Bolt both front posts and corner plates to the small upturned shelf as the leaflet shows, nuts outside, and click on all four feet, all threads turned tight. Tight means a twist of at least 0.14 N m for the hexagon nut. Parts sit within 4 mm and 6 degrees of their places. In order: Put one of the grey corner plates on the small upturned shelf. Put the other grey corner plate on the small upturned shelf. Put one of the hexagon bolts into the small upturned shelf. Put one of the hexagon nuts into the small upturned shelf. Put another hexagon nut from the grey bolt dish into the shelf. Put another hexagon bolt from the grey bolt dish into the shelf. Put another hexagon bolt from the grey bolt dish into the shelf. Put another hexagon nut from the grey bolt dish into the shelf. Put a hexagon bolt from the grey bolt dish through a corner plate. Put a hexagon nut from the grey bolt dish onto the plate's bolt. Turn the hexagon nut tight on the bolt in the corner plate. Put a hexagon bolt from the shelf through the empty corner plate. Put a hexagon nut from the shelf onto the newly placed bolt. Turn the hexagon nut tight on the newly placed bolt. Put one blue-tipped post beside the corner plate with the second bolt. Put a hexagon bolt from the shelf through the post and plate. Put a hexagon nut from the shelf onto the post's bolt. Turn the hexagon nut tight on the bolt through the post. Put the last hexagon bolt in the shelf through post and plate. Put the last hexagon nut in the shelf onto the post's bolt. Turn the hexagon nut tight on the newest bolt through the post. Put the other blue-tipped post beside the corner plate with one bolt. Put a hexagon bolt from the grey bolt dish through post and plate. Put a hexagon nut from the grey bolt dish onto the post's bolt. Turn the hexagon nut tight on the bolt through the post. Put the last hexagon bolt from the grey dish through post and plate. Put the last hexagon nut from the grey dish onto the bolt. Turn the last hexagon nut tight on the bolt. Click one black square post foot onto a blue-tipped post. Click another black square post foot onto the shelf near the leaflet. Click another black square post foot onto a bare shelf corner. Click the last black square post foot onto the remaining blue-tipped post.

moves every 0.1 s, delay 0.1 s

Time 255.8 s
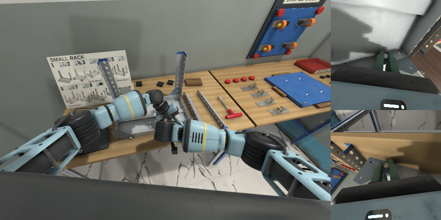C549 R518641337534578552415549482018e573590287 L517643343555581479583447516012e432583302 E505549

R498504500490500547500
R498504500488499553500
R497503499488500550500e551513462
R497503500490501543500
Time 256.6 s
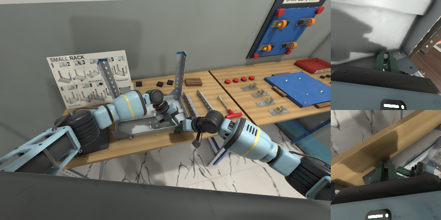C549 R516640337448578534415451481019e604597268 L517643343555581479584448516012e432583303 E505549

R502502502510500455500e458486537
R502499502511500448500
R502497502511500450500
R502496501510500458500
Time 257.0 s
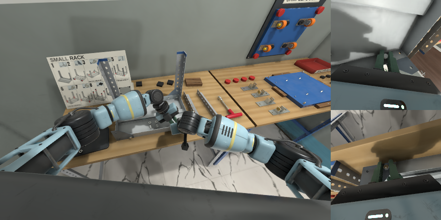C549 R517642337500590544403511478018e588592281 L517643343555581479584448516012e432583303 E505549

R501497501507500475500
R500500501502500493482
R500502501496500515500e520500496
R499503501492500533500
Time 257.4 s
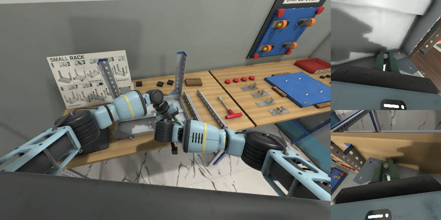C549 R518641337534578552415550482013e573590287 L517643343555581479583447516012e432583302 E505549

R498504500490500547500
R497503500488500553500
R497503500489500551500e551513463
R497502500491500543500
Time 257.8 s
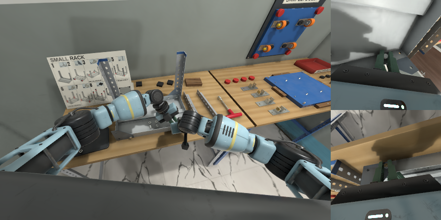C549 R517641337481590540403489479012e594594277 L517643343555581479584448516012e432583303 E505549

R498501500495501525500
R499502501498501506510
R499503501502500485506
R500503501507500468500
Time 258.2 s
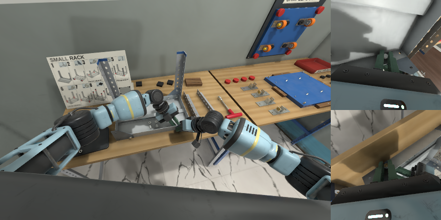C549 R516640337448579534414452481014e604597268 L517643343555581479584448516012e432583303 E505549

R502502501510500455500
R502499502512500449500
R502497502512500451500e439485533
R502496502510500458500
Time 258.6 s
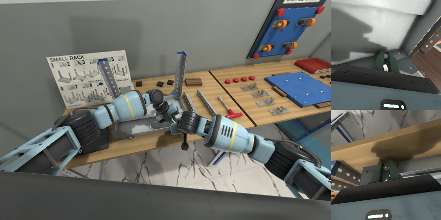C549 R517642337500590544403511478018e588593281 L517643343555581479584448516012e432583302 E505549

R501497502506500475500
R500499501502500493482
R501501501497500515500
R499503501492499533500
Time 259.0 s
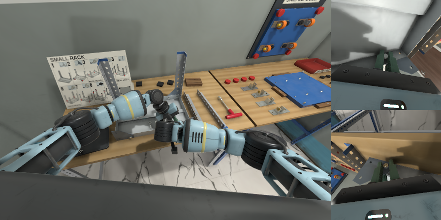C549 R518641337534578552415549482018e573590287 L517643343555581479583447516012e432583302 E505549

R499503501489499547500e560510474
R498501500488500553500
R496500500490500551500
R497499500492501543500
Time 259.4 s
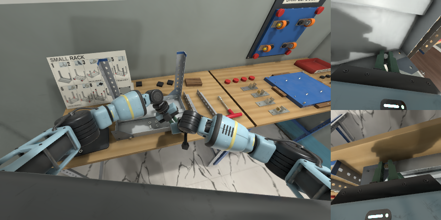C549 R517641337482590540403490479014e594594277 L517643343555581479583447516012e432583303 E505549

R499499501495501526500
R500499501499501508510
R500500501503501486504e492493513
R501501501507500468500
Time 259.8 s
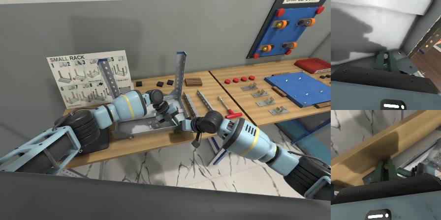C549 R516641337448579533415452481014e603597268 L517643343555581479583447516012e432583302 E505549

R502502501510500455500
R502499502512500448500
R502497502512500450500e439486534
R501496502510500458500
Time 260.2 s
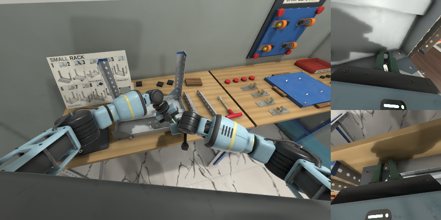C549 R517642337500590544403511479017e588593281 L517643343555581479583447516012e432583302 E505549

R501497502506500475500
R500499501502499493482
R500501501497499515500
R498503501492499533500
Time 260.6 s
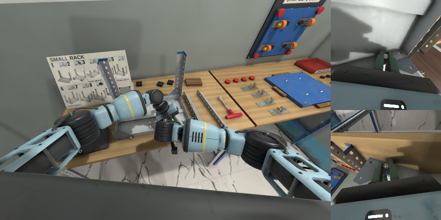C549 R518641337535578552415550482015e573589287 L517642343555581479583447516012e432583302 E505549

R498504500489500547500e559510474
R497504500488500553500e562512464
R497503500489500551500
R497502500491500543500
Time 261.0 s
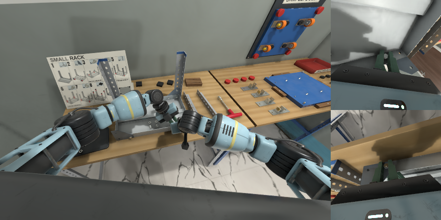C549 R517641337481590540403489479014e595593277 L517643343555581479583447516012e432583303 E505549

R498501501494501525500
R499501501498501506510
R499502501503500485504
R500503501507500468500
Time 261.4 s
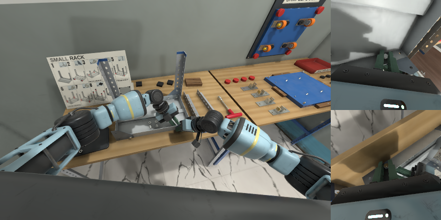C549 R516640337448579533414452481017e604597268 L517643343555581479584448516012e432583303 E505549

R501502501510500455500
R502499502512500449500e445484539
R502497502512500451500
R502496502510500458500
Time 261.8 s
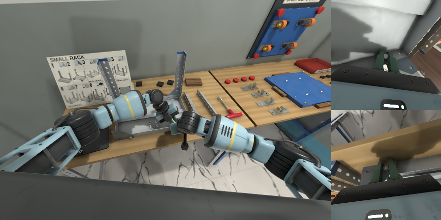C549 R517642337500590544403511478018e588592281 L517643343555581479583447516012e432583302 E505549

R501497502506500475500
R500499502502500491500
hold
R500500501500499500500
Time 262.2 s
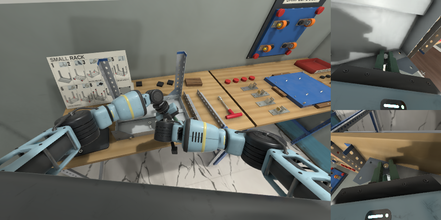C549 R518641337535578552415550482018e572590287 L517643343555581479583447516012e432583302 E505549

hold
hold
R500502501498500512500
R499502501495500524500
R500502501493500531500e543505486
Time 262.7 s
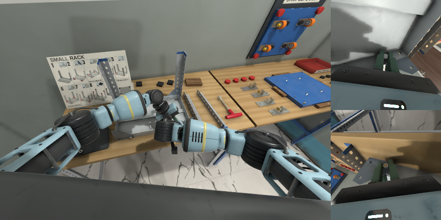C549 R517641337531580551413545482018e575590287 L517643343555581479583447516012e432583302 E505549

R499501501493499532500
R499500501496499522500
R499499501498500512482
R498500501497500516500
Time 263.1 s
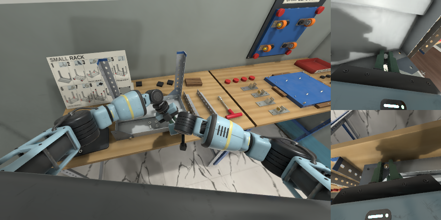C549 R517641337497590544402507479018e589592281 L517643343555581479583447516012e432583302 E505549

R498501500494500527500
R498501500492500537500
R498500500492500539500e532509471
R499500500495500526500
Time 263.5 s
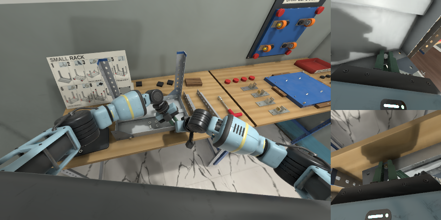C549 R516641337466586537406471480012e599595273 L517643343555581479583447516012e432583303 E505549

R499500501499501507510
R500501500503500485506
R501501501507500468500
R501502501510500455500
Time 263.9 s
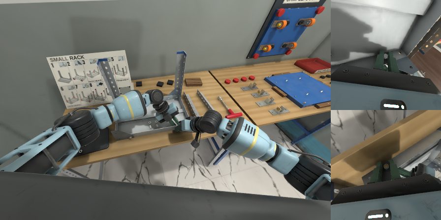C549 R516641337455582535411459480022e602596270 L517642343555581479583447516012e432583303 E505549

R502499501512500448500e443485539
R502497502512500450500
R502496502510500458500
R501497501506500475500
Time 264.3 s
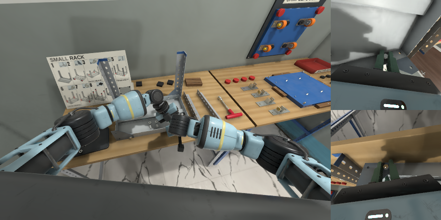C549 R517642337516586548407529480018e582591284 L517643343555581479583447516012e432583302 E505549

R500499501501500494482
R500502501496500515500
R500503501493500533500e545505486
R498504500490499546500
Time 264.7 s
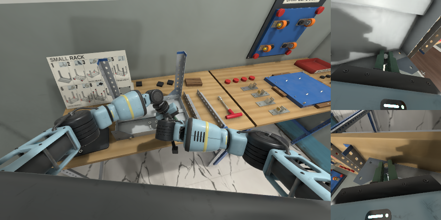C549 R517641337528582550411542481012e576590286 L517643343555581479583447516012e432583302 E505549

R497504500488499553500
R497503500488500551500
R497502500490501543500
R498502500495501525500e519506481
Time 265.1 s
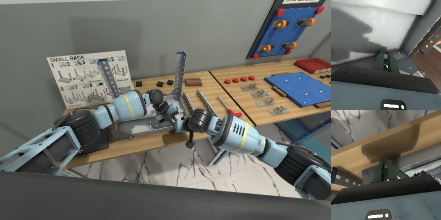C549 R516640337465586537407471479012e599595273 L517643343555581479584448516012e432583303 E505549

R499502500499501507510
R499503500502500485506
R500502501506500468500
R501501502510500455500
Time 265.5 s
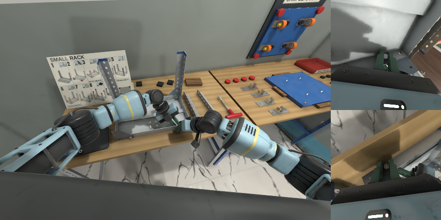C549 R516641337455582534411459481018e603596270 L517643343555581479584448516012e432583302 E505549

R502499502512500449500
R502497502512500450500e439485533
R502496502510500458500
R501496501506500475500
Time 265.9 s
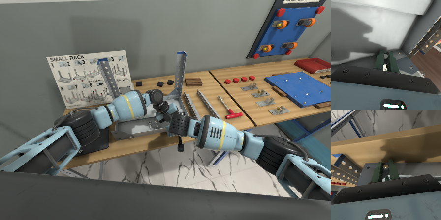C549 R517642337516586548406529480018e581591284 L517643343555581479584447516012e432583302 E505549

R500499501501500493482
R500502501496500515500
R499504501493499533500
R498504500490499546500e561510474
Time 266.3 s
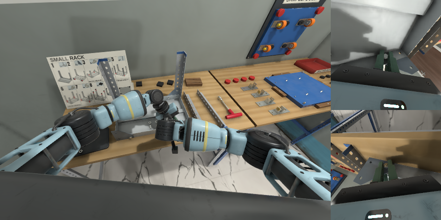C549 R517641337528582550411542481012e576590286 L517643343555581479583447516012e432583303 E505549

R498504500488500553500e562512465
R497503500488500551500
R497503500491500543500
R498502500495501525500
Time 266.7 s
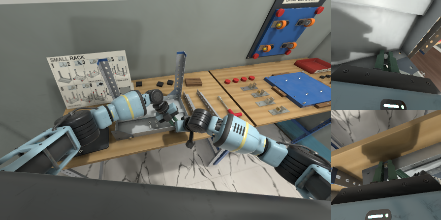C549 R516640337465586537407471479012e600594273 L517643343555581479584448516012e432583303 E505549

R498502500498501506510
R499503500502500485506
R500502501507500468500
R501501501510500455500
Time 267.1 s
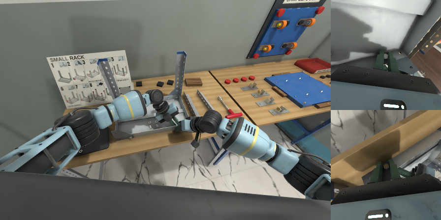C549 R516641337455582534411460480018e602596270 L517643343555581479584447516012e432583302 E505549

R502499502511500449500e444484540
R503498502511500451500
R502496502510500458500
R501497501506500475500
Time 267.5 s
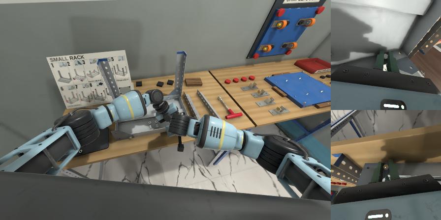C549 R517641337516586548406529480018e582590285 L517642343555581479583447516012e432583302 E505549

R500499501502499493482
R501502501497499515500
R499503501492500533500e545505486
R498504500489500546500
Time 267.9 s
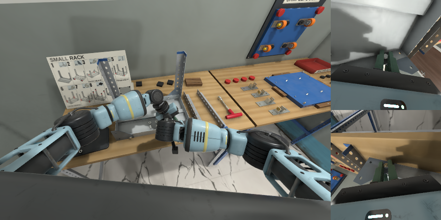C549 R517640337528581551411542481012e576590286 L517642343555581479583447516012e432583302 E505549

R498504500488500553500
R497503500489500551500e552514461
R497502500491500543500
R498502500494501525500
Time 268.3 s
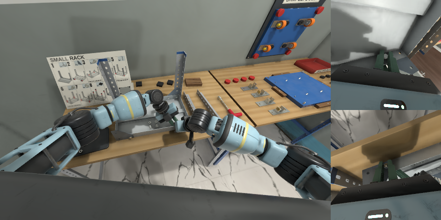C549 R516640337465586537406471479012e600595273 L517643343555581479584448516012e432583303 E505549

R499502500498501507510
R499503500503500485506
R500502501507500468500
R502502502510500455500
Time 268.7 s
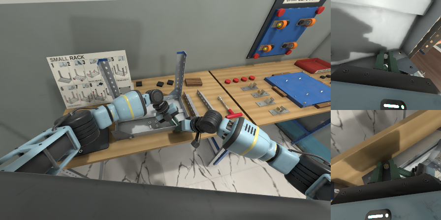C549 R516641337455582535411459480022e603596270 L517643343555581479584448516012e432583302 E505549

R503499502512500449500e444484539
R502497502512500450500
R502496502510500458500
R501497502506500475500
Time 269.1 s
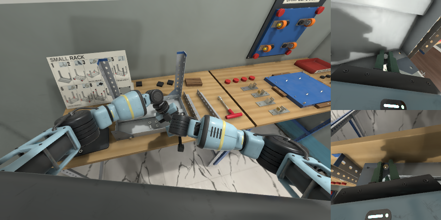C549 R517642337516586548407529479018e582590285 L517643343555581479584448516012e432583302 E505549

R501499501502500491500
hold
hold
hold
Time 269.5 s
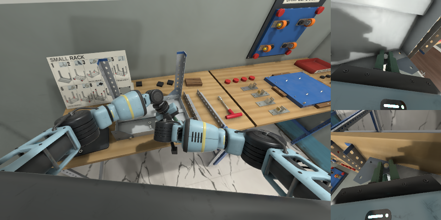C549 R517641337535578552415550482018e572589287 L517643343555581479584448516012e432583302 E505549

R499502501496500517482
R499503500492500535500e548506486
R500503500489500547500
R497503499488499553500
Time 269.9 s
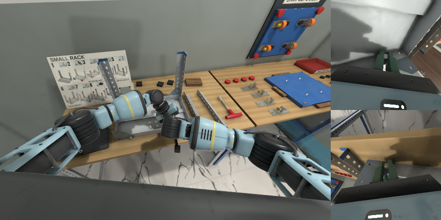C549 R517641337516586548406528480012e582590285 L517643343555581479583447516012e432583303 E505549

R497502499489500551500
R498501499491500543500e537511466
R499501500495501526500
R499501500498501507510
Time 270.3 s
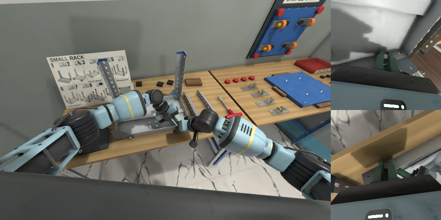C549 R516640337453581534412458480012e603596270 L517643343555581479584448516012e432583303 E505549

R499502500503500485506
R500503500507500468500
R503502501510500455500
R503499501511500448500e444484539
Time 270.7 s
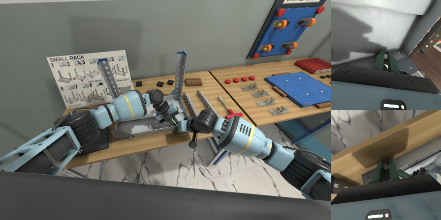C549 R516641337467587537406473479018e599595273 L517642343555581479584447516012e432583302 E505549

R502497501511500450500
R502496501510500458500
R501497501506500475500
R501499501501500493482
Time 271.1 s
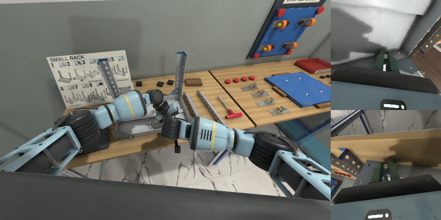C549 R517641337528581551412543481018e576590286 L517643343555581479583447516012e432583302 E505549

R501501501496500515500
R500503500493500533500e546505486
R498504500490500546500
R498504499488500553500
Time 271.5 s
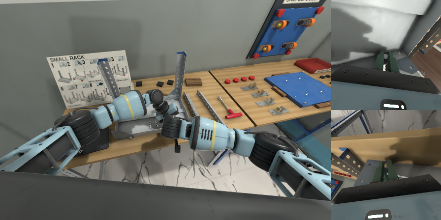C549 R517641337516586548406528480012e582590285 L517643343555581479583447516012e432583303 E505549

R497503499488499551500
R498502499490500543500
R498502500494501525500e519506481
R499502500499501506510
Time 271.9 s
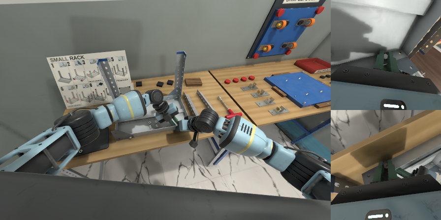C549 R516640337453581534412457480012e603596270 L517643343555581479584448516012e432583303 E505549

R499503500503500485506
R501502501507500468500
R502501501510500455500
R503499501511500448500e443485539
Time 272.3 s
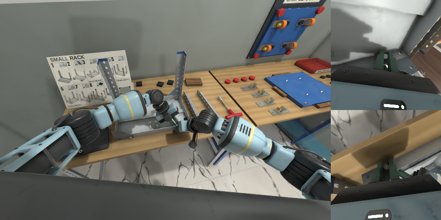C549 R516641337467587537406473479018e599594273 L517643343555581479584448516012e432583302 E505549

R502497501511500450500
R502496501510500458500
R501497501506500475500
R501500501501500494482
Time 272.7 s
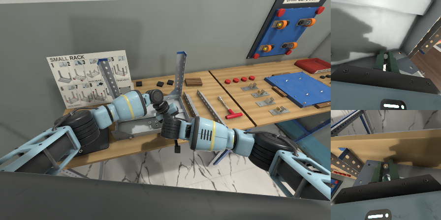C549 R517641337528581551412543481018e576590286 L517643343555581479584447516012e432583302 E505549

R501502501496500515500e521500496
R499503500492500533500
R498504500489500546500
R498504499488500553500e562514463
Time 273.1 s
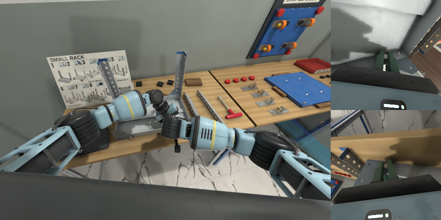C549 R517641337516586548406528480012e582590285 L517643343555581479584447516012e432583303 E505549

R497503499489500551500e553513461
R498502499491500543500
R498502500494501525500
R499502500498501506510
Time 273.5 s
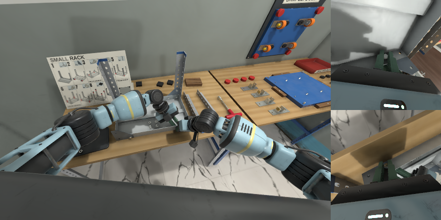C549 R516640337453581535412457480012e603595270 L517643343555581479584448516012e432583303 E505549

R499503500503500485506
R500503500507500468500
R502502501510500455500
R503499501511500449500e444485539
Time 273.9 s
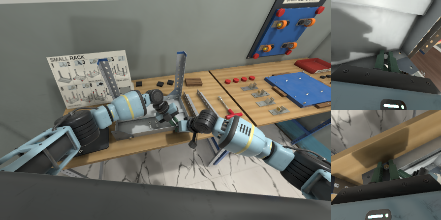C549 R516641337467587537406473479018e599594273 L517643343555581479584448516012e432583302 E505549

R502497501511500450500
R502496501510500458500
R501497501506500475500
R501499501501500493482
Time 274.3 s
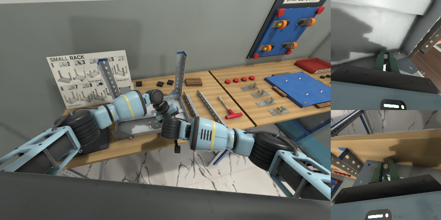C549 R517641337528581551412543481018e576589287 L517643343555581479583447516012e432583302 E505549

R501502500496500515500e521500496
R499503500492500533500
R498504500489500546500
R498504499488500553500
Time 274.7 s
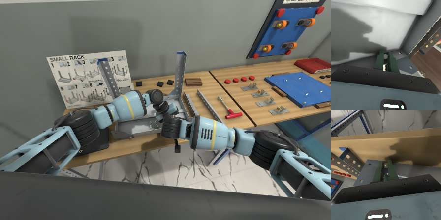C549 R517641337516586548406528480012e582590285 L517643343555581479584447516012e432583303 E505549

R497503499489500551500e553514461
R498502499491500543500
R498502500494501525500
R499502500498501506510
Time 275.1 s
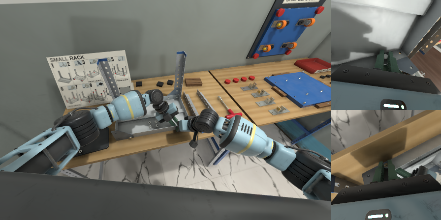C549 R516640337453581535412457480012e603595270 L517643343555581479584448516012e432583303 E505549

R499503500503500485506
R500503500506500468500
R501501501509500455500
R502499501512500449500e444484539
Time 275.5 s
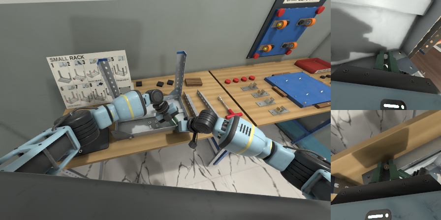C549 R516641337467587537406473479018e599594273 L517642343555581479584448516012e432583302 E505549

R503498501512500451500
R502496501510500458500
R501497501505500475500
R500499501501500493482
